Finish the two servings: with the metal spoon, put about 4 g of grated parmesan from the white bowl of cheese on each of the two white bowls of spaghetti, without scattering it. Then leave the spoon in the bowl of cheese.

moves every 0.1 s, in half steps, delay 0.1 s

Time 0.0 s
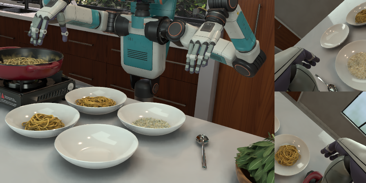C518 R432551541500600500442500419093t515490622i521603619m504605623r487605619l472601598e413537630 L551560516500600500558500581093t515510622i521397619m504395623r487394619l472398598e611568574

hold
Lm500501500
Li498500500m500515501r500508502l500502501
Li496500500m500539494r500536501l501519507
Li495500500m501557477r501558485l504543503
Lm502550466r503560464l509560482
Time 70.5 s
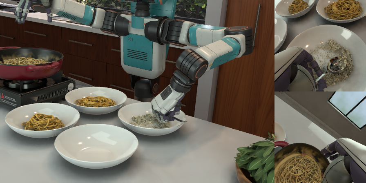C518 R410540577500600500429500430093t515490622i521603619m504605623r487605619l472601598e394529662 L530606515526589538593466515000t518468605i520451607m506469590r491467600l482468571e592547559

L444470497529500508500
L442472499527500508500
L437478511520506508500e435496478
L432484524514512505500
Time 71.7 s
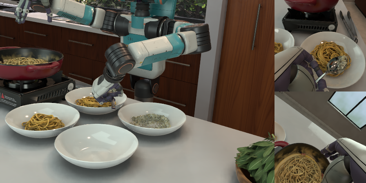C518 R410540577500600500429500430093t515490622i521603619m504605623r487605619l472601598e394529662 L482597535537579549592474472000t518468605i520451607m506469590r491467600l482468571e552545548

L441498538499518502500e446500505
L461498526499512502500e464500504
L482498512e480500501
L495498505500502502500
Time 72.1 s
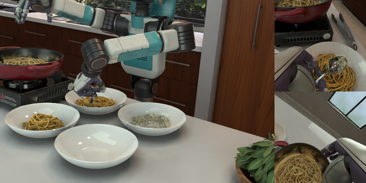C518 R410541577500600500429500430093t515490622i521603619m504605623r487605619l472601598e394529662 L469597543542581542588476459000t518468605i520451607m506469590r491467600l482468571e540545549

hold
hold
hold
hold
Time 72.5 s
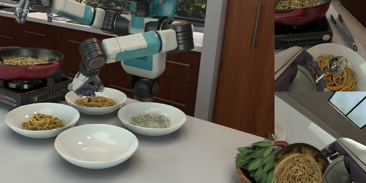C518 R410540577500600500429500430093t515490622i521603619m504605623r487605619l472601598e394529662 L468597544541581542588477458000t518468605i520451607m506469590r491467600l482468571e539545549

hold
L502494501495500505500
L502492501486500511500
L504488501479500517500
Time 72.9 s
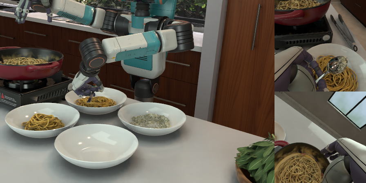C518 R410540578500600500429500430093t515490622i521603619m504605623r487605619l472601598e395529662 L468597544540582541588478458000t518468605i520451607m506469590r491467600l482468571e540545549

L505486505473500523500
L505484505466500531500
L505482505461500534500e579478506
L506480507459502536500e580482510
